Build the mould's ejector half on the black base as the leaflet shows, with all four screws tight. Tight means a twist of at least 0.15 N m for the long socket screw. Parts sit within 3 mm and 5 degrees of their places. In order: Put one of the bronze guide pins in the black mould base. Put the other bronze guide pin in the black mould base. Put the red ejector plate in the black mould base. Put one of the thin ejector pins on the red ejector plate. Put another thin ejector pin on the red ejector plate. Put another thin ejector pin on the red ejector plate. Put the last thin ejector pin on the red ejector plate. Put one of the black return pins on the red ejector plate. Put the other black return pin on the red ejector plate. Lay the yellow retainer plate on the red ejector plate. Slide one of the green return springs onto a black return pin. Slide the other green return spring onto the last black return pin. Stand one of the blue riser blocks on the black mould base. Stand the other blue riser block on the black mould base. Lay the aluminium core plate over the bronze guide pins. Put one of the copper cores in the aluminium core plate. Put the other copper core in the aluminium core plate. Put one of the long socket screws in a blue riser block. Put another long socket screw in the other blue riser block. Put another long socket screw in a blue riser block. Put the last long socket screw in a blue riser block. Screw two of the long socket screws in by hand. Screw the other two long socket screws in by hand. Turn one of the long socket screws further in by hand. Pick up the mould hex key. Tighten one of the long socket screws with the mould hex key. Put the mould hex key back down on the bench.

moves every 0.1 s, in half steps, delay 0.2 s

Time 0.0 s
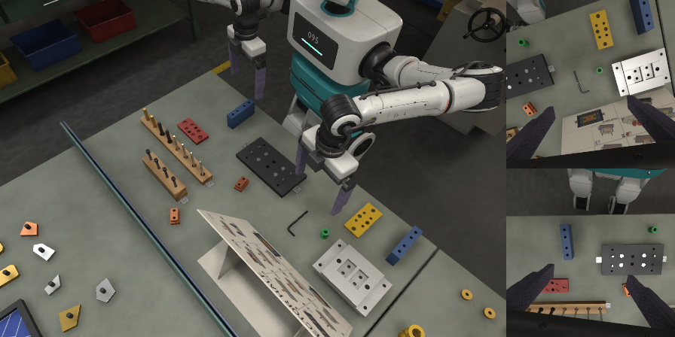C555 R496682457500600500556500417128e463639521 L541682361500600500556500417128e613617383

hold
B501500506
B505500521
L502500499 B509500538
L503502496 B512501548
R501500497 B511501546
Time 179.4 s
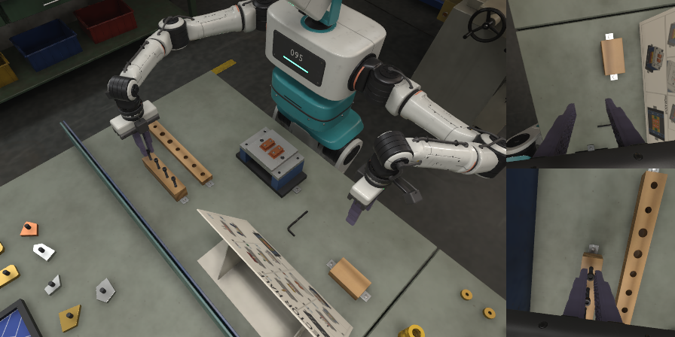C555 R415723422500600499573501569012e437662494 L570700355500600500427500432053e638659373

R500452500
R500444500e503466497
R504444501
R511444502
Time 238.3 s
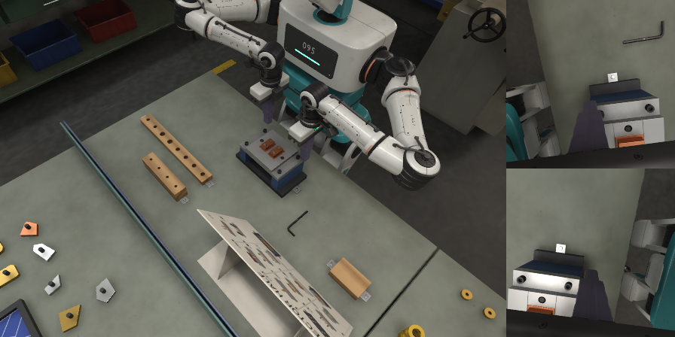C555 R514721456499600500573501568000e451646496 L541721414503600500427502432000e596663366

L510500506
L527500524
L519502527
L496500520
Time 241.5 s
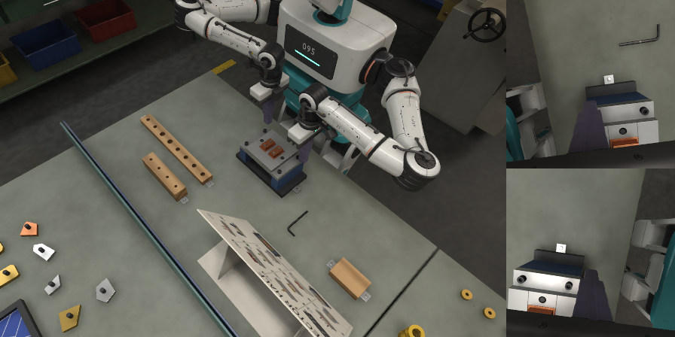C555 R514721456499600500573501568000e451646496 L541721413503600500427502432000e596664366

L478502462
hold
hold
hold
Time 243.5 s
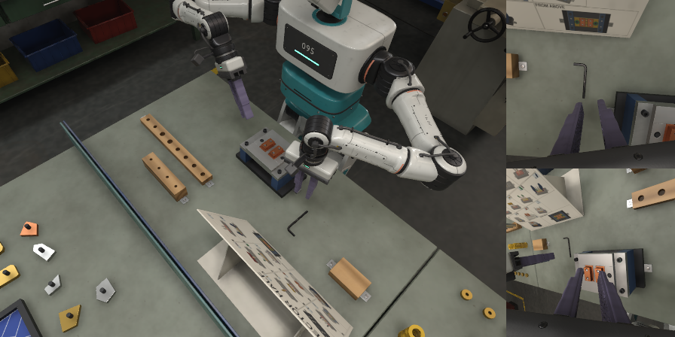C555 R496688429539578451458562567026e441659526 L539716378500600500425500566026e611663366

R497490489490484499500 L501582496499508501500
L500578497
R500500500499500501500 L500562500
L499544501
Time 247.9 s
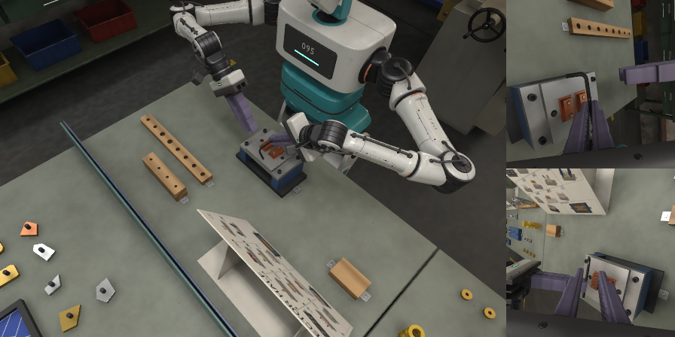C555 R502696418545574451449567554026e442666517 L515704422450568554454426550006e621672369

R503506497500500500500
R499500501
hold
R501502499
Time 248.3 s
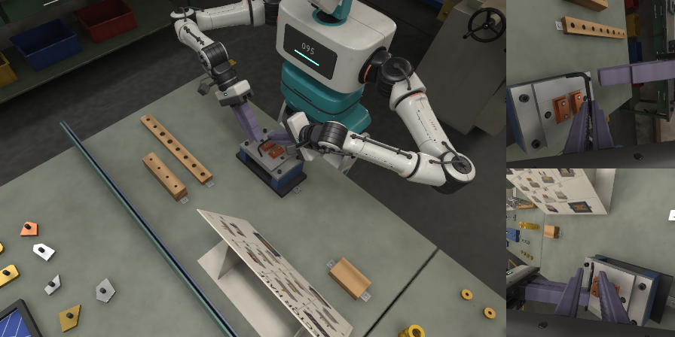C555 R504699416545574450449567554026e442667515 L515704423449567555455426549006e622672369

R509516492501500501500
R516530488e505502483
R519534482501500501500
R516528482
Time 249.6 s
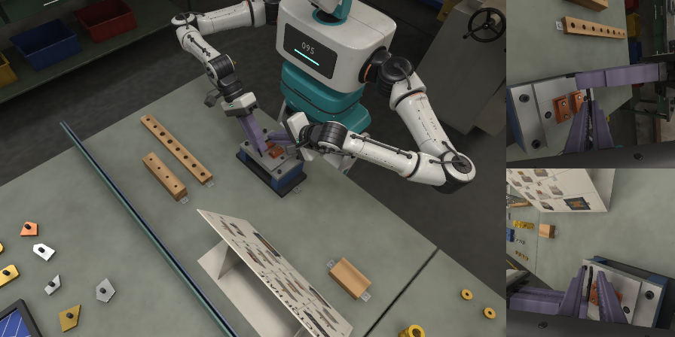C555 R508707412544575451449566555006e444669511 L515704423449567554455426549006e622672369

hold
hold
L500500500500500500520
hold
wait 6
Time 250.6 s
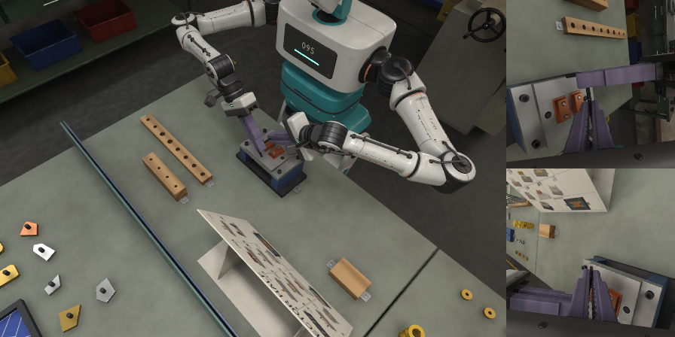C555 R508707412544575451449566555005e444669511 L515704423449567554455426549026e622672369

L507492493
L520474478
L540460458501496496500
L560454438504488490500
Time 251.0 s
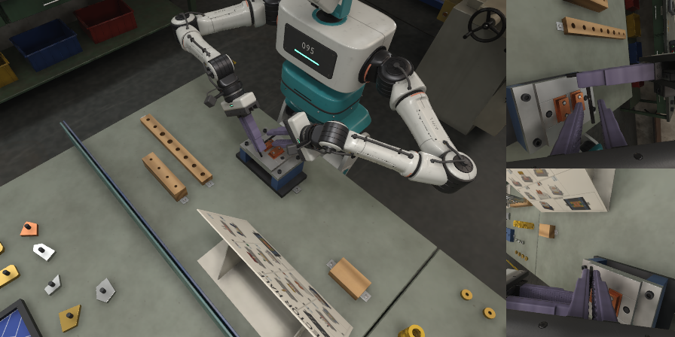C555 R508707412544575451449566555005e444669511 L517701421449567554455426549026e624670370

R498500509506500505500 L576464423506478481500
R491500525516500515500 L587482414508466473500
R484498542530500527500 L591498410511458467500
R478496558542500540500 L594504410512456465500
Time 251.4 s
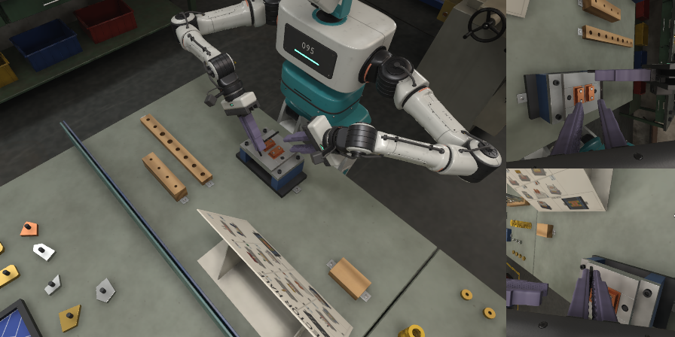C555 R507707415540580455446560559005e444666509 L533694404450571548438431537026e640664376

R471494565548500545500 L594504410512456462500
R471494565549500544500e535418443 L594504410512456462500
R475504555540500536500 L594504410512454462500
R483520541528500525500 L597504409511454464500
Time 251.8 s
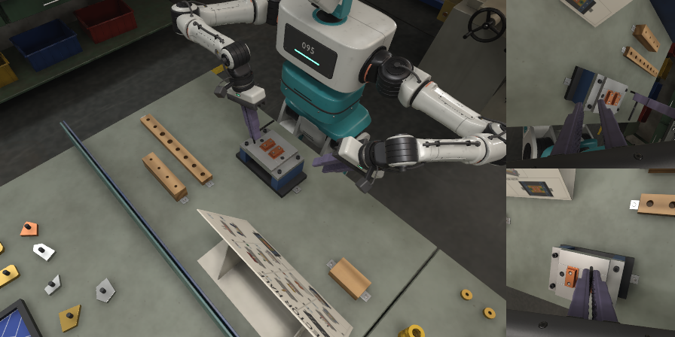C555 R502706428513598485434520572005e449649498 L553694385455580539414449507026e651659384

R489532525518500516500 L594504412511456464500
R496538510 L591504415511458464500
R499530501 L579504426510464468500
R500514500 L562504443507470474500
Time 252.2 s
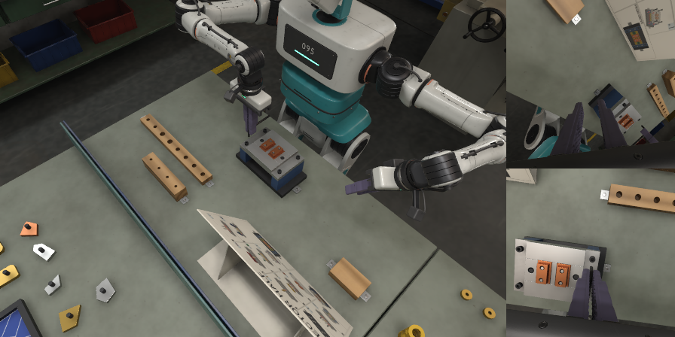C555 R499712434500600500432500573005e452647493 L573695365464588533408473473026e654658387

L540504464503480481500
L517504483
hold
hold
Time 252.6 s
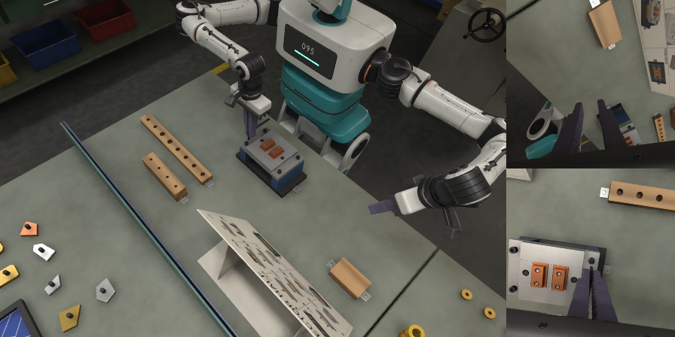C555 R499713434500600500432500573005e452648493 L582695357471591531410485459026e652658386

hold
R499500499500492500500 L500500500
R499500499500484500500
R496500499500482500500
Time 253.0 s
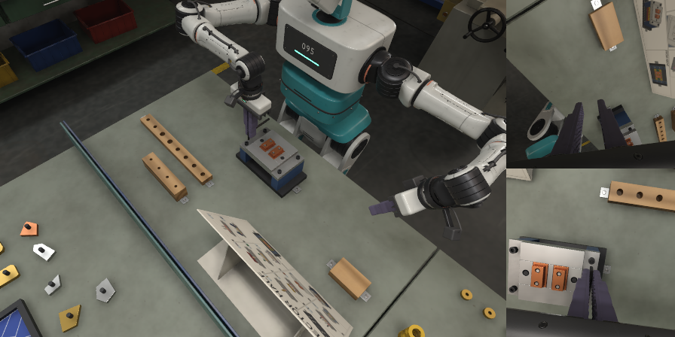C555 R499713434500600500430500572005e452648493 L582695357471591531410486459026e652658385

R496502499500482500500
R496502499500482500500
R499500499500482500500
R499500499500482500500
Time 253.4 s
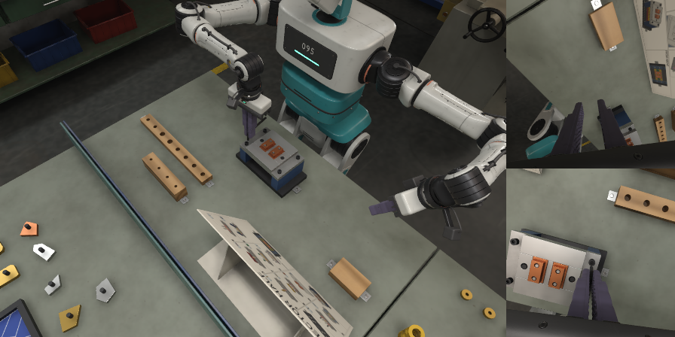C555 R498714434500600500421500561005e452649493 L582695357471591531410486459026e652658385

R497502497500482500500
R496502499500482500500
R496500499500482500500
R497500497500482500500
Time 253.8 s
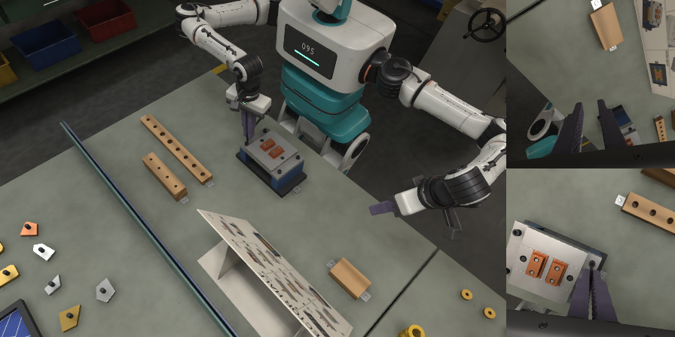C555 R498714433500600500413500550005e452650493 L582695357471591531410486459026e652658385

R499500499500482500500
R497500500499482501500e500492503
R496502499499482501500
R499504499500488500500
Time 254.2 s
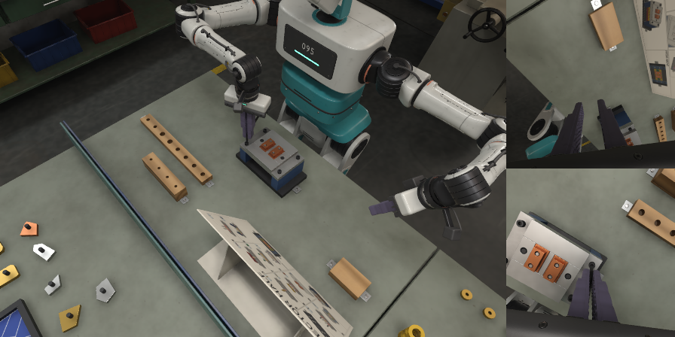C555 R497714433500600500407500538005e451650493 L582695357471591531410486459026e652659385

R499508499501494499500
R499508499
R500506500
R500506500
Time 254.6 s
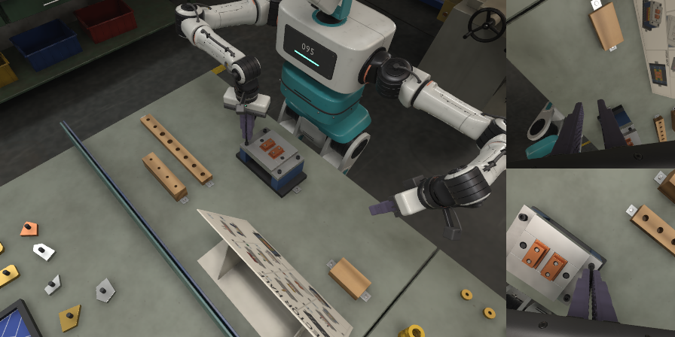C555 R496715433500600500405500532005e451651493 L582695357471591531410486459026e652659385

R499506501
hold
hold
R500500500
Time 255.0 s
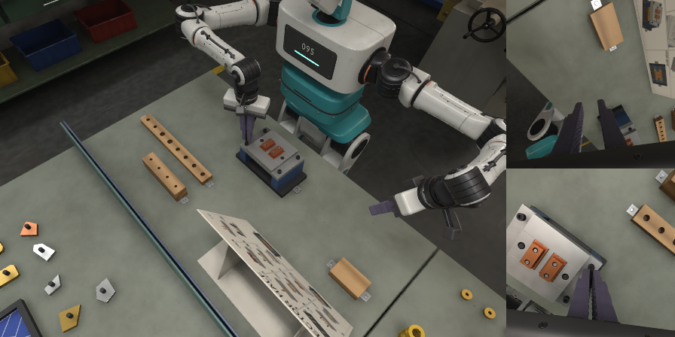C555 R496716433500600500405500532005e451651493 L582695357471591531410486459026e652659385

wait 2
R501500501500512500500
R503500500500524500500
R503500500500528500500
R503500500500530500500
R503500500500532500500
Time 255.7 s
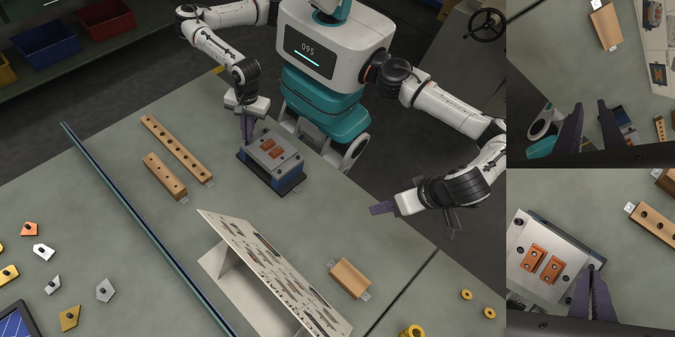C555 R497716433500600500409500542006e451651493 L582695357471591531410486459026e652659385

R501500499501530501500
R501500499501518501500
R503500500500508500500
hold
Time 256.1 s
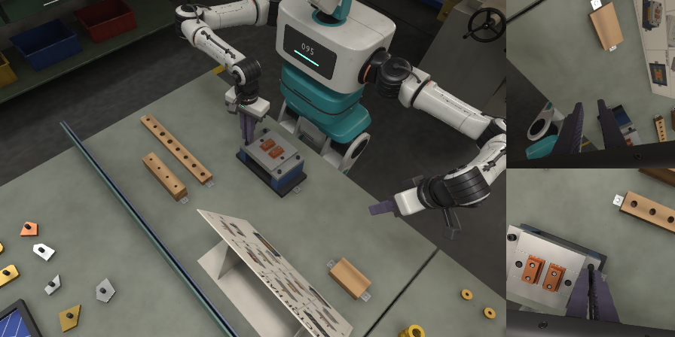C555 R497716433500600500419500559009e452651492 L582695357471591531410486459026e652659385

hold
R503500500500488500500
R500500500500474500500
R499500501500468500500
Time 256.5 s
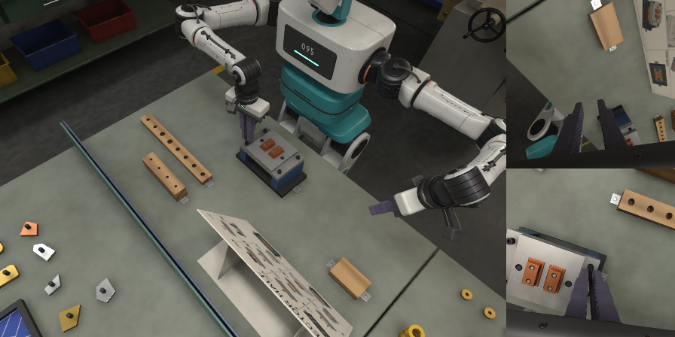C555 R497716433500600500419500558009e451651493 L582695357471591531410486459026e652659385

R499500501501468501500
R499500501501480501500
R500498503
R500492503e499486504
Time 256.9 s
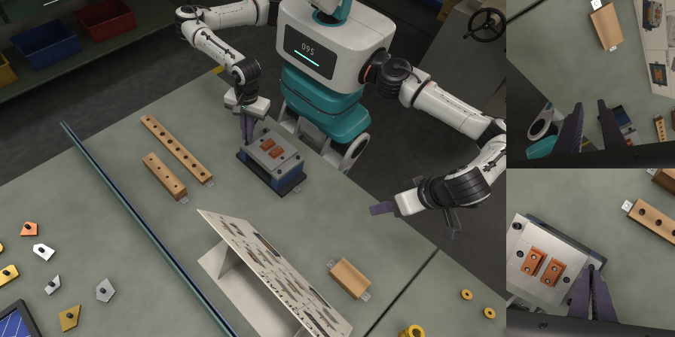C555 R497716432500600500407500538006e451652493 L582695357471591531410486459026e652659385

R502486504e501484501
R509478511500506500500
R519476517500516500500
R543484536500530500500
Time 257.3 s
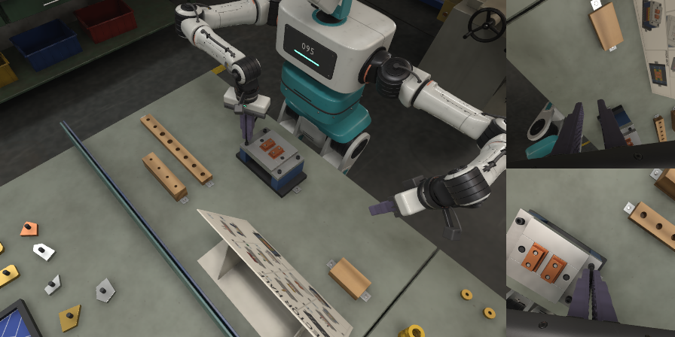C555 R497714433500600500407500538005e451650493 L582695357471591531410486459026e652659385

R563496553501542499500
R563500556501544499500
R554500548503540500500
R537506533503528500500e507486493
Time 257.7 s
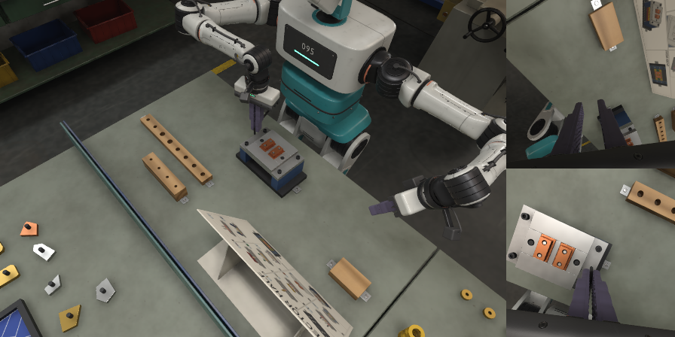C555 R507712442500600499419500559005e452647493 L582695357471591531410486459026e652659385

R522510520501516499500
R510508509
hold
hold
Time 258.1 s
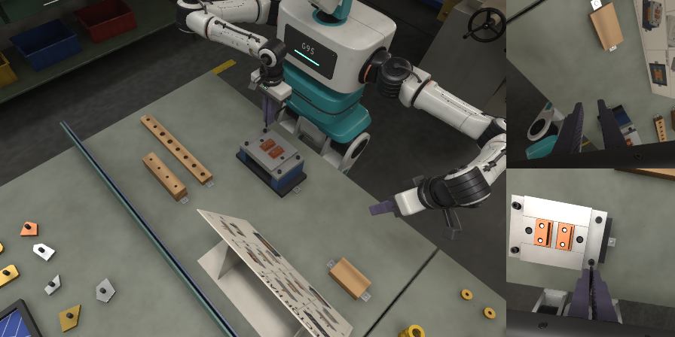C555 R514713448500600500432500573005e453645492 L582695357471591531410486459026e652658385

hold
R497500497500494500500
R494502495500486500500
R491504492500482500500
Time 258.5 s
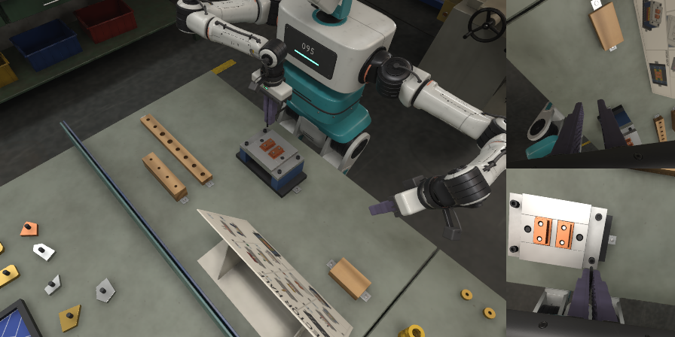C555 R514713448500600500430500572005e453646492 L582695357471591531410486459026e652658385

R491504492499482501500
R494506495499488501500
R497508497500494500500
R499508499
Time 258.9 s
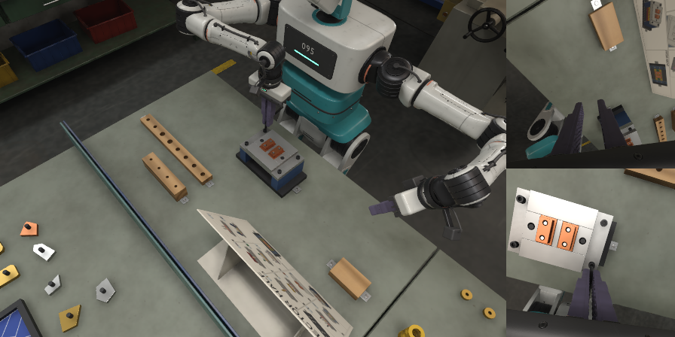C555 R513714447500600500422500563005e453647492 L582695357471591531410486459026e652658385

R500506500500498500500
R500506500
R500506500
hold
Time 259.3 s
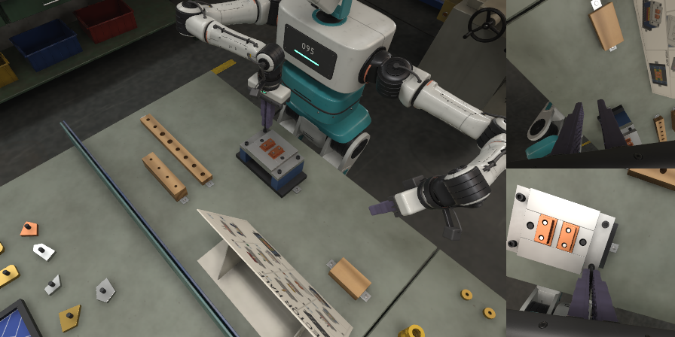C555 R512716446500600500421500562005e453648492 L582695357471591531410486459026e652658385

hold
hold
R501500501500514500500
R503500500500526500500
R503500500500528500500
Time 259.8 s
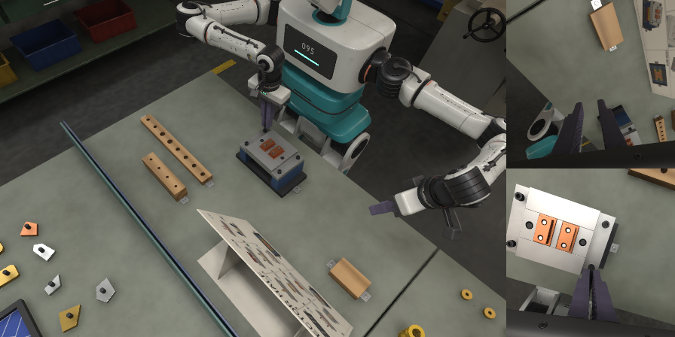C555 R512716446500600500422500563005e453648492 L582695357471591531410486459026e652658385

R501500499501530499500
R503500497501532499500
R503500497500530500500
R503500497500520500500
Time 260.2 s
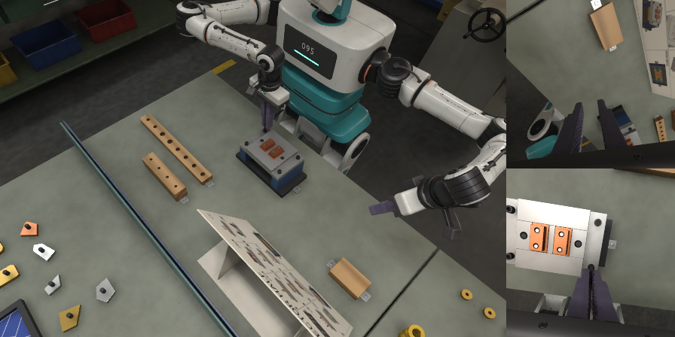C555 R513716446500600500436500577008e453648492 L582695357471591531410486459026e652658385

R504500498500510500500
hold
hold
R504500498500492500500
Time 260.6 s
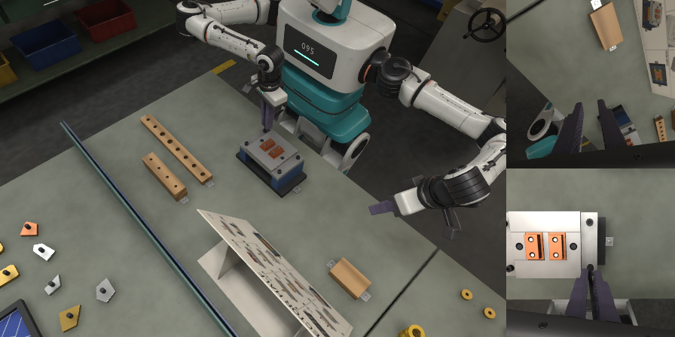C555 R513716446500600500444500583010e453648492 L582695357471591531410486459026e652658385

R503500500500480500500
R503500500500476500500e500498500
R501500501500476500500
R501500501501476499500
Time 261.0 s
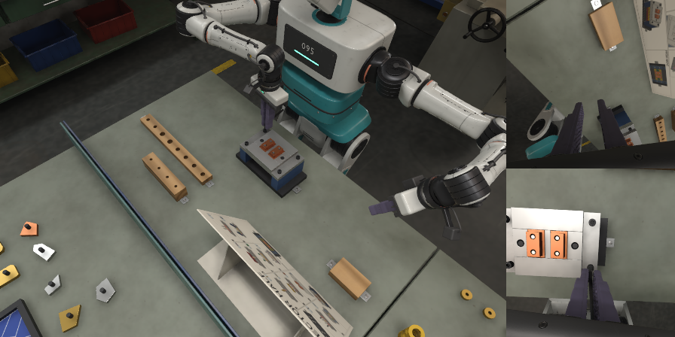C555 R513716446500600500436500577008e453648492 L582695357471591531410486459026e652658385

R501500501501476499500
R501500501500486500500
R501498501
R501492501
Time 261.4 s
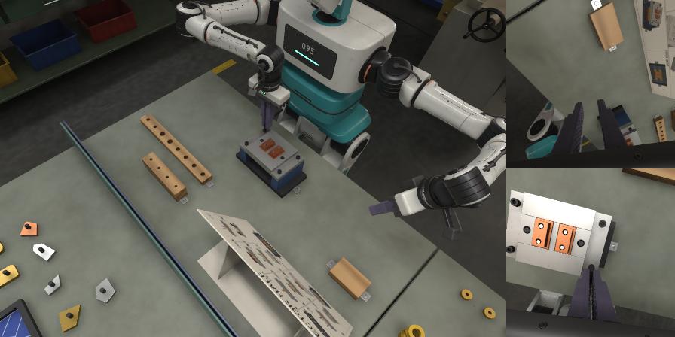C555 R512716446500600500423500564006e452648492 L582695357471591531410486459026e652658385

R503484500
R507472495
R516462485
R543474458500506500500
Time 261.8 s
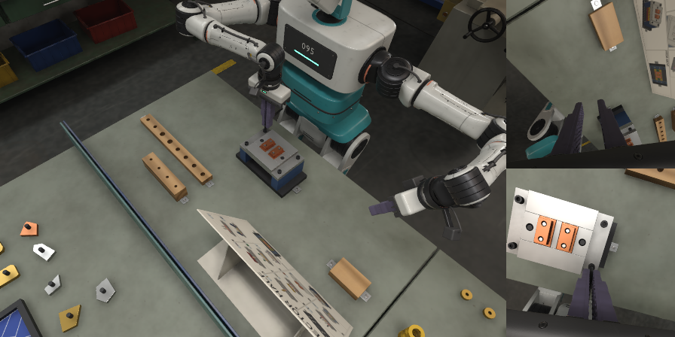C555 R513714446500600500423500564005e453647491 L582695357471591531410486459026e652658385

R573492433500510500500e566482423
R587500420500512500500e581488415
R589500418499512499500e585494423
R578500428499510499500e580498437
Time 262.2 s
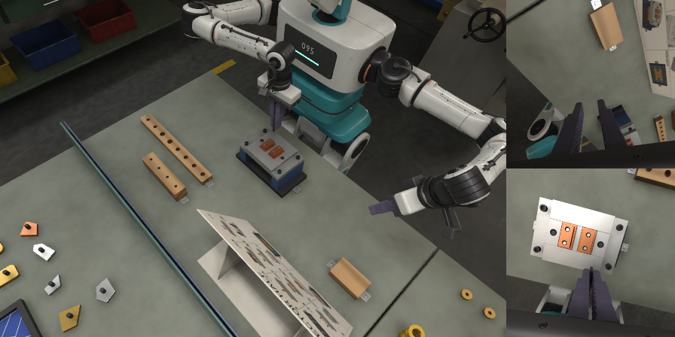C555 R524710436500600501426499568005e466643477 L582695357472591531410486459026e652658385

R563502441497508500500e568500454
R539514462497506500500e540508474
R517524481e516512488
R504518493
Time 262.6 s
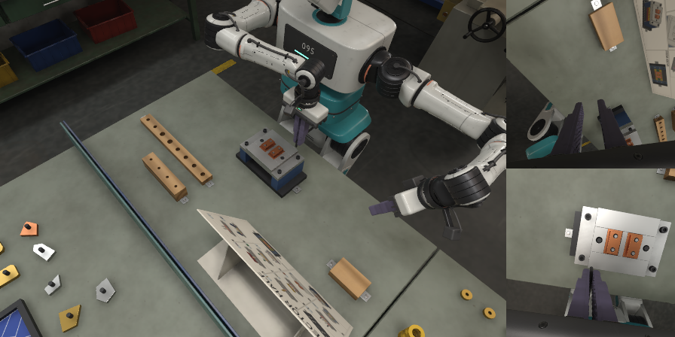C555 R540710421499600501431499573005e480644466 L582695357472591531410486459026e652658385

hold
hold
hold
R494504495500498500500
